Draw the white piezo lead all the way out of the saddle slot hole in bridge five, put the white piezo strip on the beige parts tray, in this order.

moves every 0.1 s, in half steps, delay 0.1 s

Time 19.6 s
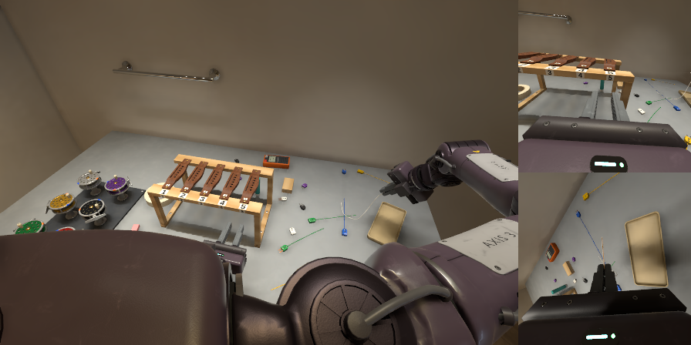C540 R600643392475583550562553442002e584557291 L484641360524508597597500476024e394622291

R531568473
R532568475
R525556479
R515540482
R506518490
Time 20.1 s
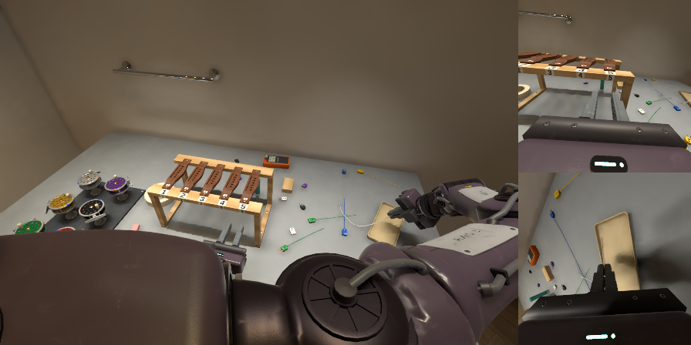C540 R609662386475583550562553443002e582564296 L484641360524508597597500476024e394622291

R501502495
R498496497
hold
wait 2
R499496498
R498494501
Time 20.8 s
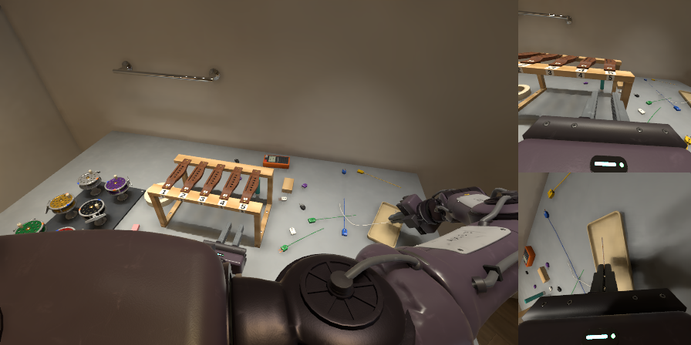C540 R610665385475583550562553442002e582566297 L484641360524508597597500476024e394622291

hold
hold
hold
R500506496
R501514495
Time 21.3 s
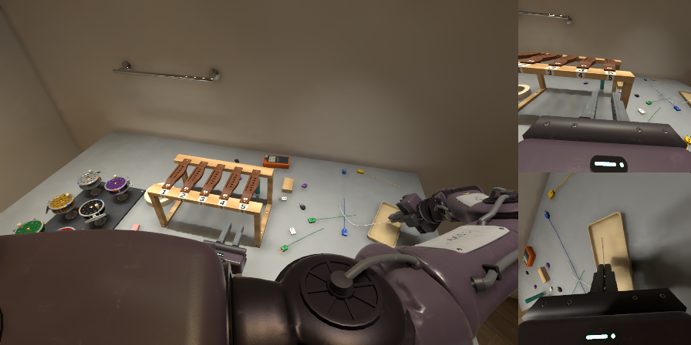C540 R610665385475583550562553443002e582566297 L483641360524508597597500476024e394622291

R500518496
R500516496
R499516494
R500514496
R498508497
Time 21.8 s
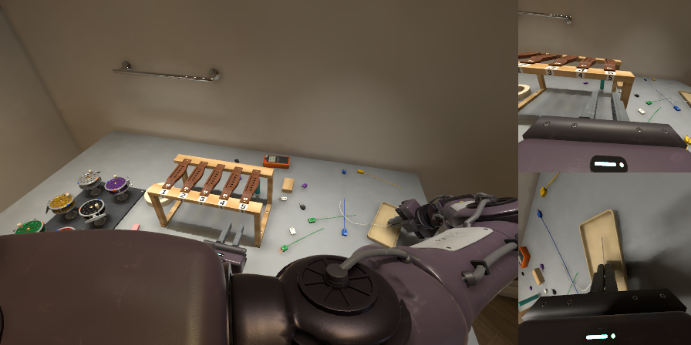C540 R611671385475583550562553442002e580570299 L484641360524508597597500476024e394622291

R498500497
hold
hold
hold
hold
R496496498500500500512
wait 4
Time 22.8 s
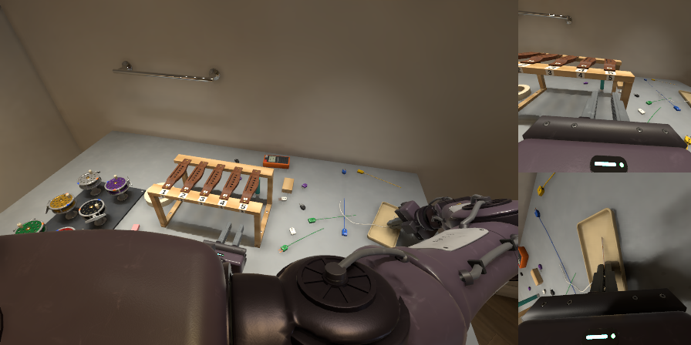C540 R611672384475583550562553442009e580571299 L483641360524508597597500476024e394622291

hold
R500486496
R503466489
R505450485500500500532
R504442484
